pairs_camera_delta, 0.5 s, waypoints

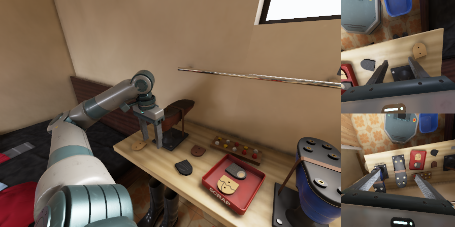R 361 -58 204, 0 90 44, -59 -36 73, 128. L -79 118 598, 5 87 49, -76 -29 59, 74. Base. Head 54 26. Camera 1209, 0 -90 -44

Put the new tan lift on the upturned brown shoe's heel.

R: position x=+0 y=+0 z=+0 rotation rx=-0.1 ry=+0.0 rz=-0.1 | L: position x=-62 y=-5 z=+47 rotation rx=-2.5 ry=-8.9 rz=-2.6 | base forward=+0 left=+0 turn_left=+0.0
